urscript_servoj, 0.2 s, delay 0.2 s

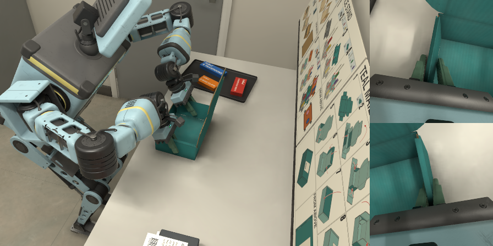R joints 138 32 -103 123 72 -81 96, 499 -108 34, 43 -2 -90, -6 -100 0, 8. L joints 143 32 -111 127 60 -78 96, 514 118 38, 58 3 -81, -6 -99 -8, 25. Torso joints 296. Base. Camera 702 -868 893, -17 71 -68, 96 26 4
servoj([2.4131, 0.5626, -1.7989, 2.1404, 1.2516, -1.4078, 1.6792]) # right
rq_move(236) # right
servoj([2.4956, 0.5590, -1.9337, 2.2126, 1.0537, -1.3619, 1.6689]) # left
rq_move(198) # left
set_torso([0.296])
set_base([0.000, 0.000, 0.0000])

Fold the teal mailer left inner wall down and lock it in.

servoj([2.4058, 0.5749, -1.7969, 2.1363, 1.2606, -1.3946, 1.6684]) # right
rq_move(243) # right
servoj([2.5007, 0.5448, -1.9514, 2.2095, 1.0461, -1.3814, 1.6650]) # left
rq_move(200) # left
set_base([0.000, 0.000, 0.0001])
